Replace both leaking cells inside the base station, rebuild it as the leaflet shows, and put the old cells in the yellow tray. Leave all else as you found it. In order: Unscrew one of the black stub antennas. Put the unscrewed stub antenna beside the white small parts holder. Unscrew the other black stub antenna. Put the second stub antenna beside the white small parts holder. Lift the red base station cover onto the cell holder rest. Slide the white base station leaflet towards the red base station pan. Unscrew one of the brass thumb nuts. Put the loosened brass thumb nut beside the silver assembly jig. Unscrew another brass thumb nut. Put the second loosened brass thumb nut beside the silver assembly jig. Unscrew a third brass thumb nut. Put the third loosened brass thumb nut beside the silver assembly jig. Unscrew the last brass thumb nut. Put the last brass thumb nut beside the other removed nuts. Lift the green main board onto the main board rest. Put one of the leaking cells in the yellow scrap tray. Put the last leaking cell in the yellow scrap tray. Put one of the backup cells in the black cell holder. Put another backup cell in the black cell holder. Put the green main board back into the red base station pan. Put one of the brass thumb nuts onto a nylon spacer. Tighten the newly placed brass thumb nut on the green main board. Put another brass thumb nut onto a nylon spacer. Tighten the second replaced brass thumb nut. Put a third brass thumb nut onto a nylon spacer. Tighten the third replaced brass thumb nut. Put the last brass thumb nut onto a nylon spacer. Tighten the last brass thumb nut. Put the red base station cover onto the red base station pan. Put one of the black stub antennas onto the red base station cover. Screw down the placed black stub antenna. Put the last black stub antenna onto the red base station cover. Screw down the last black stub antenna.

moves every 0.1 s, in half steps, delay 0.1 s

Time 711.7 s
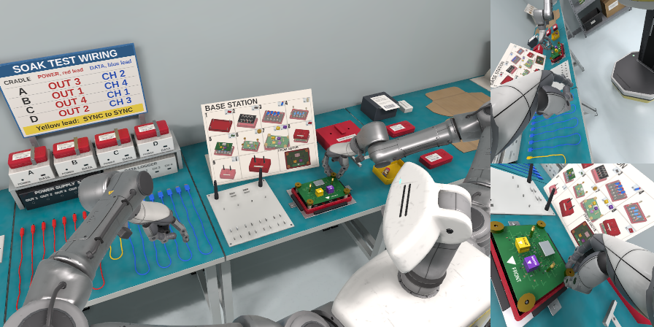C540 R576731516501600499428501569015t516533634i526564635m507565635r489547560e669644466 L443686401488599492420486441000t527415602i531381631m506456570r489459563e433620307

R499498498503596500500t500513497
R499498498503602500500t500513497e450522534
R499498498503602500500t500513496m499494498
R499498498502602499500t499513496i499493498
R499498498500604497500t499513496e412512543
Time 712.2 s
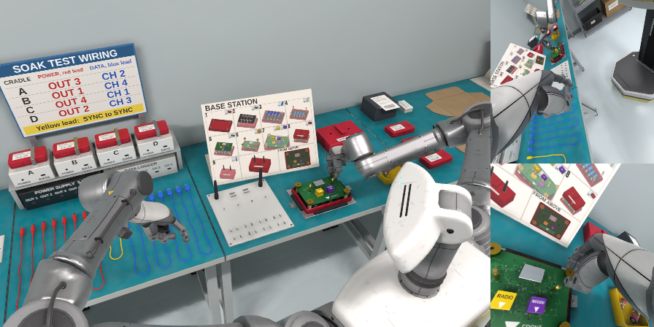C540 R576731516499600500508500600015t516533634i526564635m507564635r489547560e658649473 L443686401488599492420486441000t527415602i531381631m506456570r489459563e433620307

R499496498500602497500t499513496
R499496498500602497500t499513496
R499498498500602497500t499514496e408516528
R499498498500598497500t499513496
R499496498499582496500t499513496
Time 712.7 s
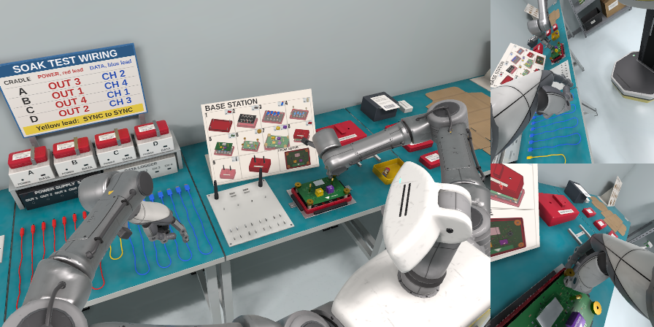C540 R576731516499600501583501555015t516533634i526564635m507564635r489547560e637652480 L443686401488599492420486441000t527415602i531381631m506456570r489459563e433620307

R500496497498560497500t499513496
R500496497499532498500t499513496e471504505
Rt499513496
Rt499513496
Rt499513496
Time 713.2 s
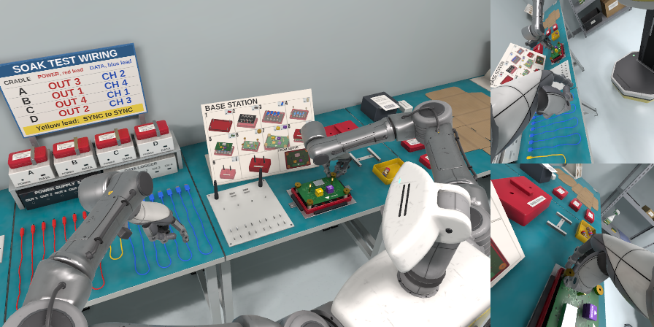C540 R576731516500600500595500530015t516533634i526564635m507564635r489547560e632654482 L443686401488599492420486441000t527415602i531381631m506456570r489459563e433620307

Rt498513496
Rt498513496
Rt498513496
Rt498513496
Rt498513496
Rt498513496
Rt498513496
Rt498512497i499494498m500495498
Rt499505499i499497499m500498499
R502496499t500499500i500501500m499500500
R502496499500494500500m500501500
R502496499500486500500
R502498499500454500500t500499500i500501500m500501500
R502498499501416502500t500498500i500502500m500502500e554488488
